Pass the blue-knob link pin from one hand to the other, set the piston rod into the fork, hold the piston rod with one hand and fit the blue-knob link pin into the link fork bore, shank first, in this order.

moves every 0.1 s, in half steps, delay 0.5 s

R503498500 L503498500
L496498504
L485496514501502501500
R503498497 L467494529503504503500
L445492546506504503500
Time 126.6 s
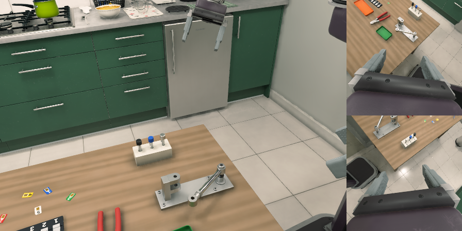C533 R518574454468581450405474519094e565468463 L563578330439572534557509582094e610469316

L432490556506504503500
L426488561506506503460
L424488563507506504460
L426488564507506504460
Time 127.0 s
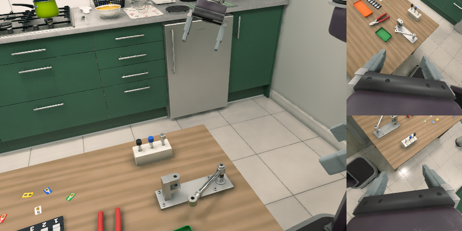C533 R518574454468581450405474519094e565468463 L558577334439571536558508581094e608469319

L427488563505506506468
L424488563505504506500
L423486564507504504500
L424486563507506504500
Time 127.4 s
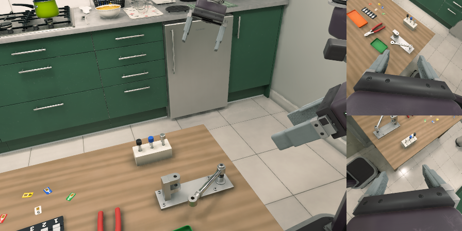C533 R518574454468581450405474519094e565468463 L542576347440568541561506579054e600472328

L423486561507506504500
L425488560507506504500
L424488563505506506500
L424486563505504506500
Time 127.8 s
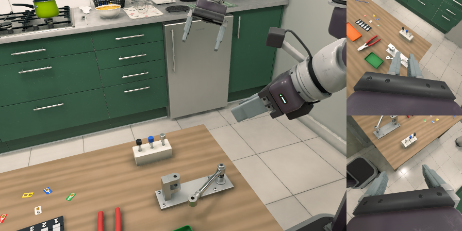C533 R518574454468581450405474519094e565468462 L522573364440564548564503577022e593476336

L424486563507504504500
L424486563507504504500
L430486557505504506500
L438488550505504506500
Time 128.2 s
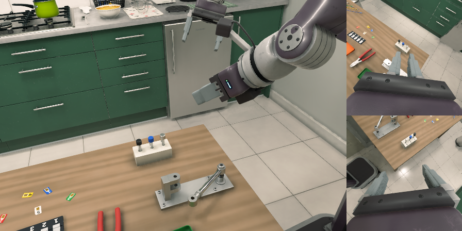C533 R518574454468581450405474519094e565468462 L504571378441560553568502573022e585483343

L452490537505502506500
L470492523504502504500
L486492511
hold
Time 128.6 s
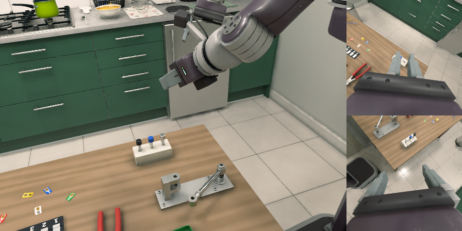C533 R518574454468581450405474519094e565467462 L490569390442557558571500571022e578493349

L501496499
hold
hold
hold
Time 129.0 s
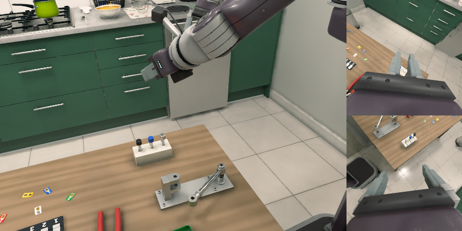C533 R518574454468581450405474519094e565467462 L482568396442555560572500569022e575501351

hold
L507496496
hold
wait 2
R503500500 L503500500
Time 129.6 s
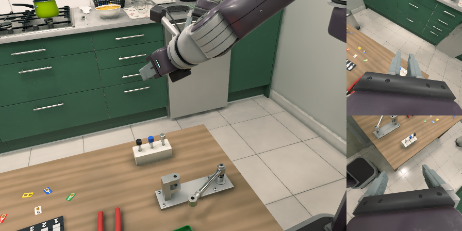C533 R518574454468581450405474519094e565467462 L482568396442554560572500570022e575502351

R503508500e499512501 L504508499e499512501
R504518499e500522500 L504518499e499522501
R503528497e500532500 L504528499e499534501
R501536499e499540501 L504538499e499542501
R501546499e496548504 L504546499e499550501
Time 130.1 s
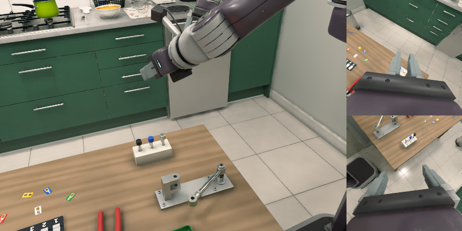C533 R518574454468581450405474519094e565468463 L482568396442554560572500570022e575501351

R504548499e496550504 L501548499e499552501
R504542499e499544501 L501542499e499546501
R503536500e499540501 L504536499e500540500
R501532499e499538501 L504532499e500538500
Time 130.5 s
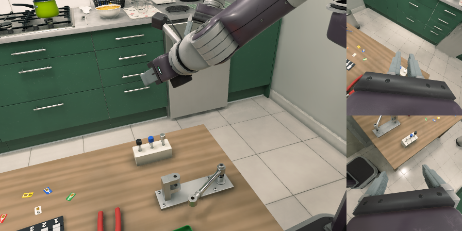C533 R518581454468581450405474519094e565474463 L482575396442554560572500570022e575508351

R503532497e500538500 L504532499e500538500
R504536499e500540500 L504536499e500540500
R503540500e499542501 L504538499e500542500
R501536499e499542501 L504536499e500542500
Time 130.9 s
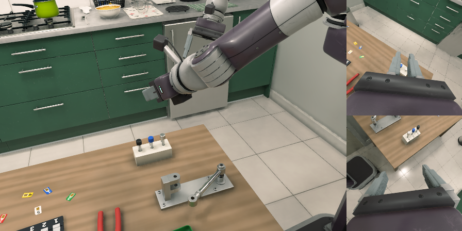C533 R518591454468581450405474519094e565484463 L482584396442554560572500570022e575518351

R501536499e500540500 L503536500e500542500
R504538499e499542501 L504538499e499542501
R504538499e499542501 L504538499e499542501
R503536500e499540501 L503536497e500542500
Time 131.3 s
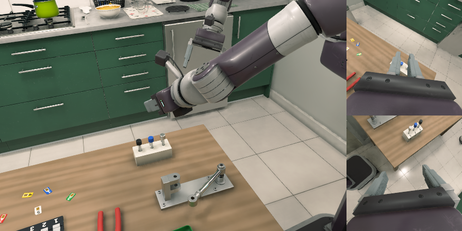C533 R518599454468581450405474519094e565493463 L482592396442554560572500570022e575526351

R501534499e500540500 L504536499e500540500
R501538499e500542500 L503536500e499542501
R501538499e499542501 L503538500e499544501
R504536499e499540501 L504538499e500542500
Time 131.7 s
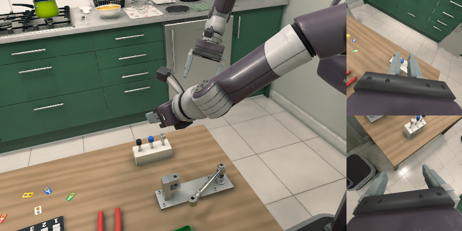C533 R518609454468581450405474519094e565502463 L482602396442554560572500570022e575535351

R503532500e500536500 L503532497e500538500
R503526500e501532499 L503524497e500532500
R501516499e503524497 L503516500e501522501
hold
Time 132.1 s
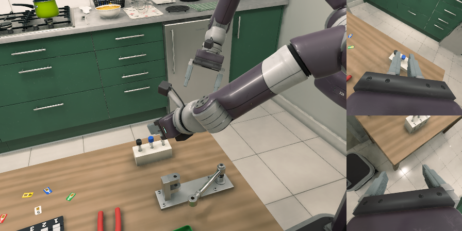C533 R518617454468581450405474519094e565511463 L482610396442554560572500570022e575544351

hold
hold
hold
hold
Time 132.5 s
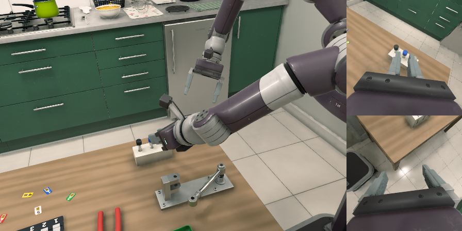C533 R518624454468581450405474519094e565517463 L482617396442554560572500570022e575551351

L501506501500502500500
L497514506500504500500
L494520511500506500500
L491526514500506500500
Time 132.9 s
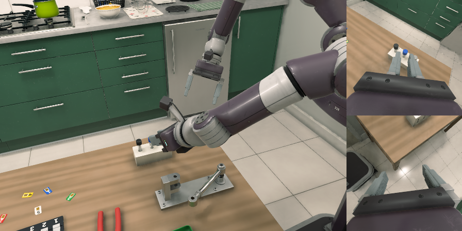C533 R518624454468581450405474519094e565517462 L482618396442554560572500570022e575551351

L491524514501506501500
L493522512501506501500
R504498499 L494518508
L497512506500502500500
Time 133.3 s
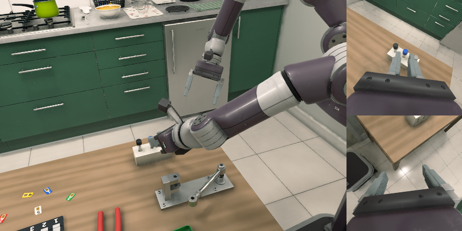C533 R518624454468581450405474519094e565517462 L481622398444555562574500567022e574556352

L501506504
L501504501501502501500
hold
hold
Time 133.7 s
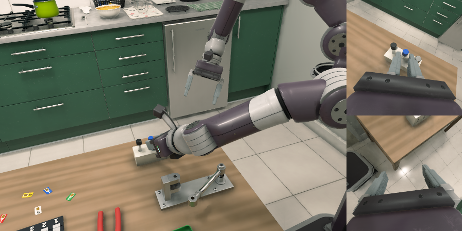C533 R518624454468581450405474519094e565517462 L479626401446555564577500564022e573568352

hold
L504498499500500500478
hold
hold
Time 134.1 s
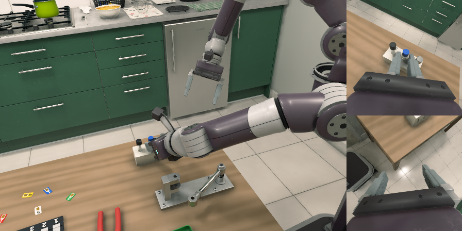C533 R518624454468581450405474519094e565517462 L478628401447555565578500563022e574574352

hold
hold
hold
R497492491501498501460 L504490499
R491482478500496503460 L504482499
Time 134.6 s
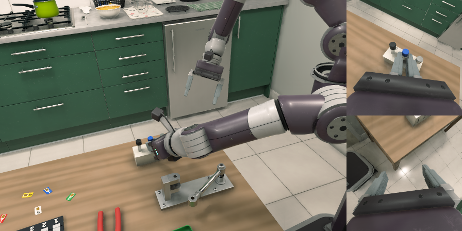C533 R518624454468581450405474519094e565517462 L478628401447555565578500563015e574575352

R483468461498492504460 L504468499
R476458448500488506476 L504456499
R471452442500486508500 L504446499
R469450438500484508500 L506442500
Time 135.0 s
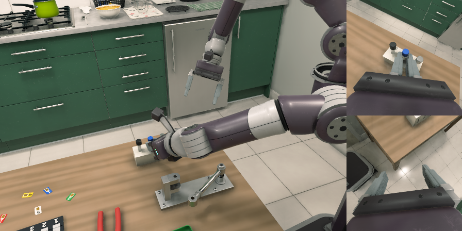C533 R518624454468581450405474519091e565517462 L478628401447555565578500563015e574574352

R469448438500484508500 L507446499499502501500
R468448437498484507500 L509450497497504503500
R468448437498486507500 L513458493497508506500
R469448438498486510500 L519468488494512508500
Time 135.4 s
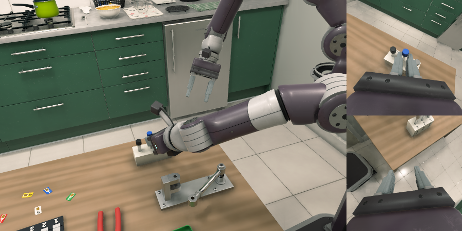C533 R512616443469579448405470510052e565512454 L478619401447554565577500563015e573564352

R469448438498486510500 L523478484491518514500
R469450438498486507500 L529486481490522515500
R474458440498486507500 L532488481488526517500
R481468444498490507500 L530490480487528518500
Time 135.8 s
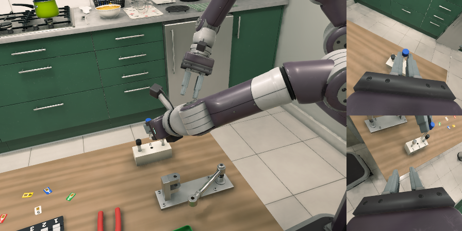C533 R506606431471578445406465500030e565508445 L479609401447554565579502562015e574553352

R489480450498494504500 L532492478487528518500
R494492453499496501500 L533490480487526518500
R500502456 L532488481487526518500
R504506461 L529490484488524517500
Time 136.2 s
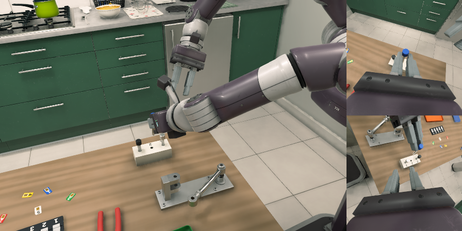C533 R499596417473576441409460490030e565505438 L483605398451554569586515550015e575546349

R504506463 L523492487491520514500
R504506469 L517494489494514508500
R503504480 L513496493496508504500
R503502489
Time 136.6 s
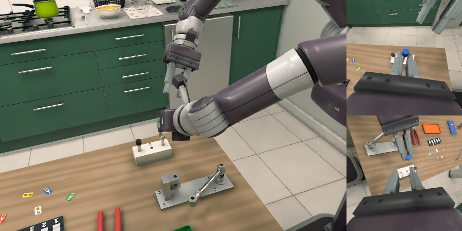C533 R496593406474575440410458486030e564505433 L490603393457554572590532529015e576540345

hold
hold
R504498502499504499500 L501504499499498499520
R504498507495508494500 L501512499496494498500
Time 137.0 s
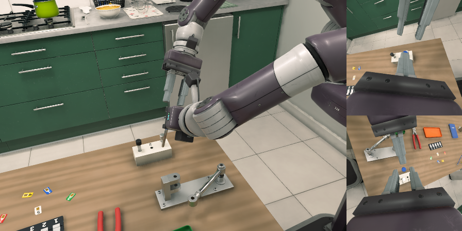C533 R496595399474575439410458487030e563505430 L494602390462556574590541515000e577538344

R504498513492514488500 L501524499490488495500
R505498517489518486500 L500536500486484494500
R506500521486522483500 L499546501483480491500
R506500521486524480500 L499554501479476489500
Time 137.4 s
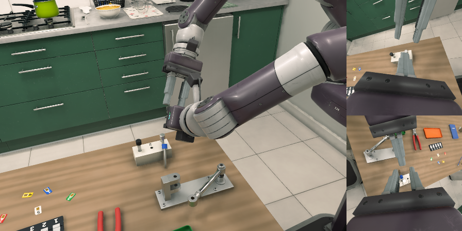C533 R496595398474575439410458487030e563505430 L494602390462556574590542514000e577538344

R505498523486524480500 L497556500478474491500
R505498523486524483500 L497554500479476489500
R506500521486524483500 L499548499480478491500
R506500521485524481500 L499538499483480494500
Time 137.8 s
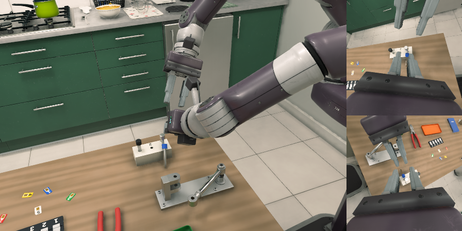C533 R497595402474573437405468503030e563506433 L493611391457565563590538521020e578538347

R506498521488520484500 L499526499489486497500
R505498517491516487500 L500518500493492498500
R504498510493512490500 L501510499496494498500
R504498504496508493500
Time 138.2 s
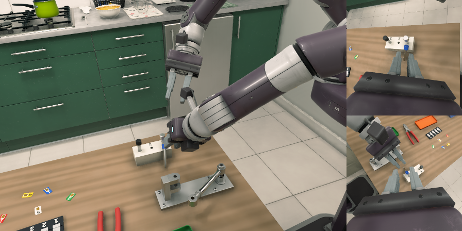C533 R498596407472570434404484524030e563506436 L492624391454577544588535532020e577542354

hold
R503498500
hold
hold
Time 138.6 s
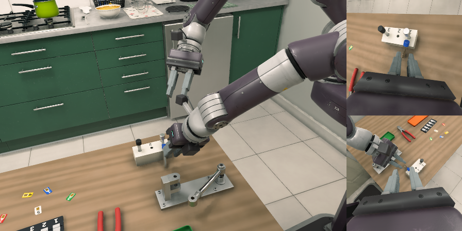C533 R498596411471568433407496536030e562507439 L491628391453581536587535536020e577545357

hold
hold
R504496499
R506494497
hold
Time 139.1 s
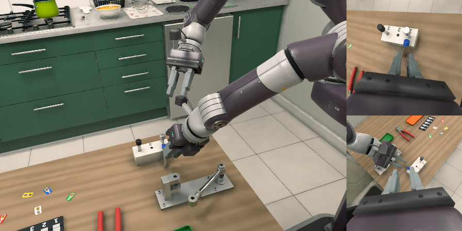C533 R498596411471568432408499539030e562507439 L491628391453581535586535537020e577545357

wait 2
L500506503
L494512505
L490518510
L488522511500502500500
L490520510
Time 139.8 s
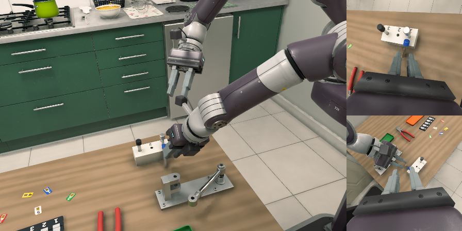C533 R499595411471568432408499539030e563507439 L491628391453581535586535537020e577545357

L491514505
L497510503
L500504503
hold
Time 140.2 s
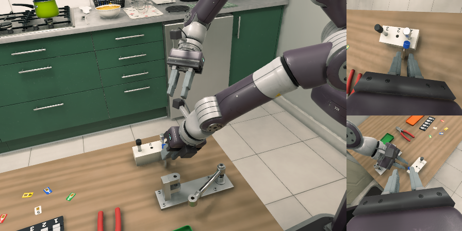C533 R499595411471568433408499539030e563507439 L489633393453581535587534536020e575553358

L501498499
L501498499501500501480
hold
hold
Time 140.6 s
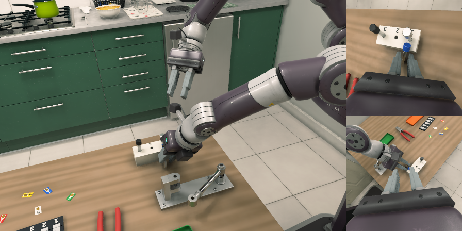C533 R499595411471568432408499539030e563507439 L487636394453581535587534536020e575558359

hold
L504496499
L504492496
L506486495
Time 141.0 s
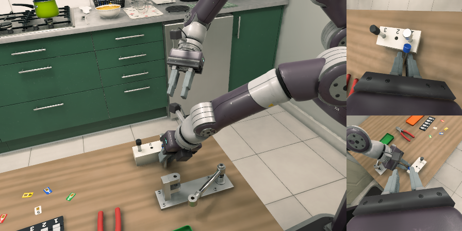C533 R499595411471568432408499539030e563507439 L487636394453581536587535536007e575558358

L506472492
L509462489
L509460489506502500500
L509460489513504502500
R502500496 L507466493520506503500
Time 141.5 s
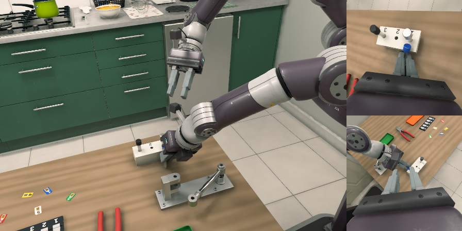C533 R498595411471568432408499539030e563507439 L487635394453581536587535536007e575556358

R500504492 L507472499525506504500
R499512484 L506476500531508504500
R497520476 L506478503532508505500
R493528469 L503480503532508505500
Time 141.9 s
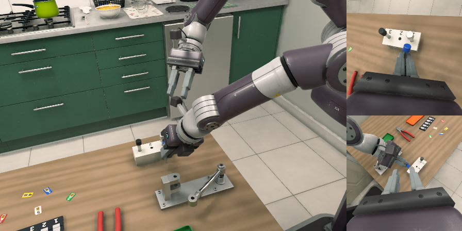C533 R499595411471568432408499539030e563507439 L488627392453579539587534536007e576548355

R491534464 L504482504530508505500
R491532464 L504484502524506505500
R494524470 L506488500517504503500
R499516479 L504492499510502502500
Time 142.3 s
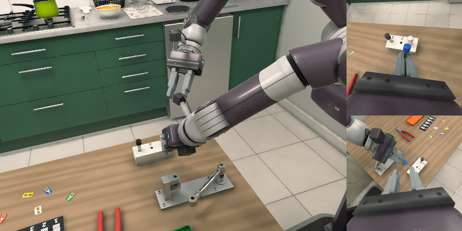C533 R498598409471568432408499539030e561508438 L489622392453568556588529538007e575547350

R500510486 L503494500504502502500
hold
hold
hold
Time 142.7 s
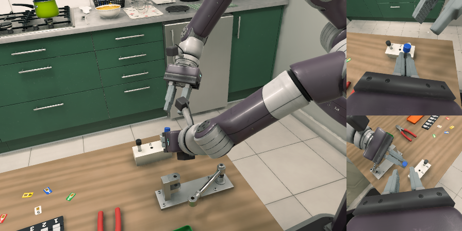C533 R495605401471568432408499538030e556513434 L489618393454554570589525539007e575550346

R500500497
R497506491
R496510487
R495512486
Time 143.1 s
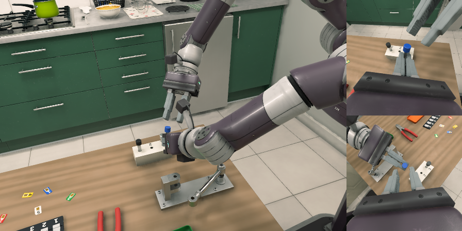C533 R495607399471568432408499539030e555514433 L489618393454552572589525539007e574551345

R493514487497500500500
R496512490
R499506493
R500502494
hold
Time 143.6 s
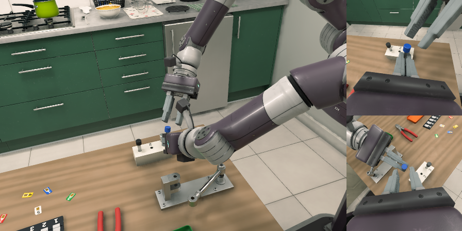C533 R494609397471568432408499539030e554516432 L489618393454552572589524539007e574551346

hold
R503498500500500500470
hold
hold
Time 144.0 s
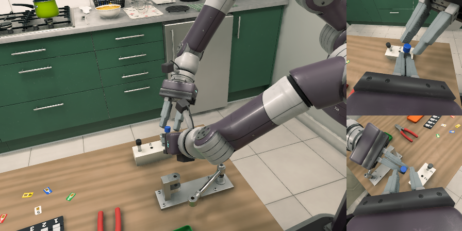C533 R492612395471567432408500539030e552518432 L489618393454552572589524539007e574551346

hold
hold
hold
L504498499500500500519
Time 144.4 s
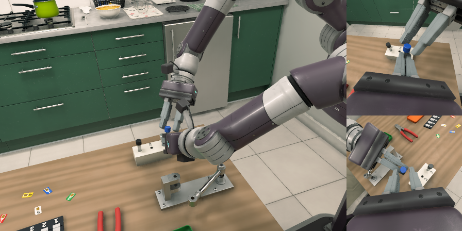C533 R492612395471567432408500539015e552518432 L489618393454552572589524539007e574551346

hold
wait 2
L506494495
L512490483
L518486472
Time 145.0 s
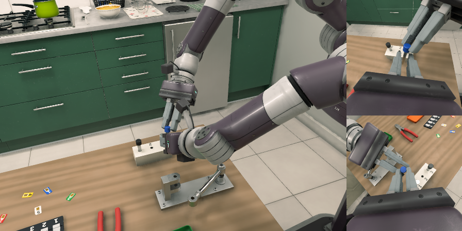C533 R492612395471567432408500539015e552518432 L490618393454552572589524539026e574550346

L525484463499500501500
R503496497 L527486461494502505510
L528490466490504510500
R504496493503500500500 L526496470485506514500
R505494485504500499500 L526500473480506519500
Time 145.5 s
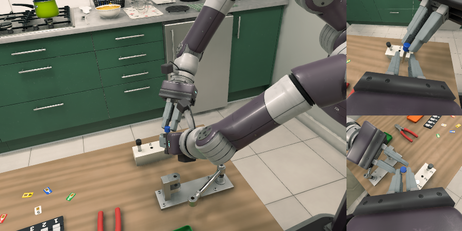C533 R492612395471567432408500539015e552518432 L491617390454552572589524539026e575547344

R504490477506502497500 L528502474477506522500
R505488470507502496500 L529504475475506523500
R507488466510502496500 L529504475472508523500
R507488466509502497500 L528502474474508522500
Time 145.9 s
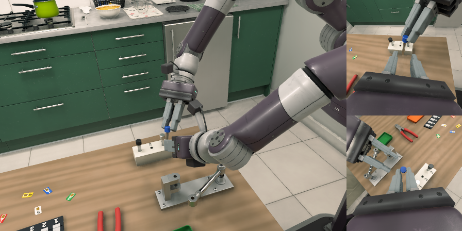C533 R492612394471567432408500539015e552518431 L497614382452553569587534535036e578539340

R507488466509502497500e503496486 L528504474475506523500e514478498
R505488468509502495500e509490475 L529504475475506523500
R505486468510502496500e509488475 L529502475474508522500
R507486466509502497500e508490473 L528502474474508522500
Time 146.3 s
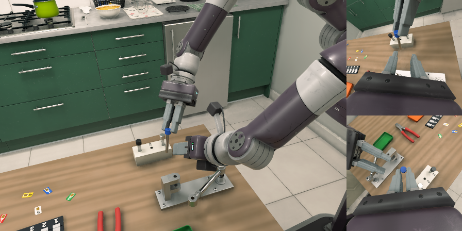C533 R493610389473571435408500539015e554515426 L502615377445556562582552525036e583533340

R507486466509502497500e506490475 L528502474474506525500
R507488466509502495500 L528502477474506525500
R507488466507502496500 L528502477475508523500
R507488466509502497500 L526504475475508523500
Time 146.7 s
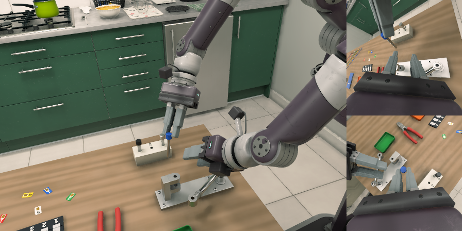C533 R494608382474577441409500541015e556512420 L508616371438557554572569509036e587529339

R507486466509502497500 L525504477477506522500
R507486466509502497500 L525508480478506521500
R507488469507502496500 L522512482481504518500
R505490473507502496500 L515514486487502512500
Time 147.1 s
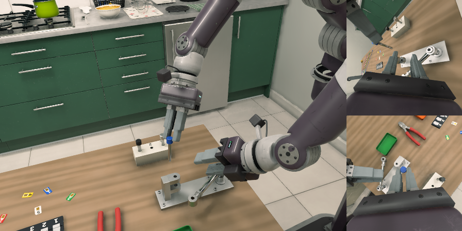C533 R495606374476582447409500542015e558510415 L514617365429555545556582488036e592527339

R503492480506500497500 L510512493493502507500
R502494487504500499500 L506508497
R503496492 L503504500499500501500
hold
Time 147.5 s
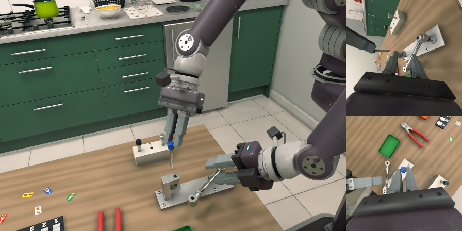C533 R496604367477585453410500544015e560509409 L518619361424551540543586473036e595529338

hold
hold
hold
hold
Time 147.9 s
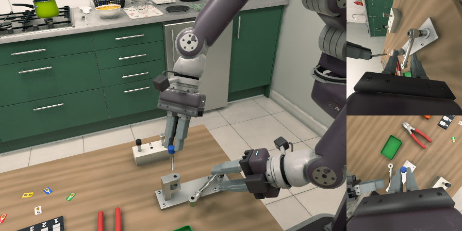C533 R496603363478587457410500544015e560509407 L520622359422549538539587468036e595531338

L501496501
R501498501
L501498501
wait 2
L499504501
L493510504
